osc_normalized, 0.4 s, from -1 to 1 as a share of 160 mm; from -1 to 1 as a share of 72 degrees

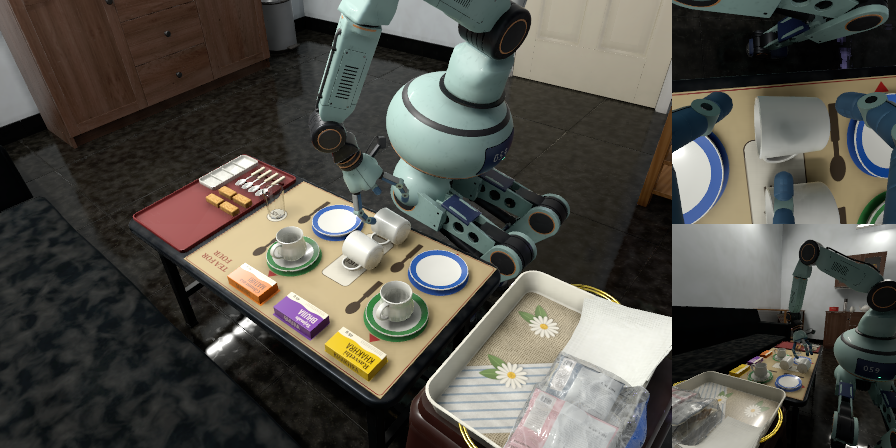R -83 -325 531, 25 41 -88, 84 -54 -2, 88, tips 0 -52 146, 45 26 146, -45 26 146. Base. Camera 533 -1086 1240, -57 55 -62, 74 67 -8

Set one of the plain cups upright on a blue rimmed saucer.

[-0.174, 0.014, -0.055, -0.076, -0.361, -0.247, -0.24, 0.000, 0.000, 0.000, 0.000, 0.000, 0.000, 0.000, 0.000, 0.000, 0.000, 0.000, 0.000]
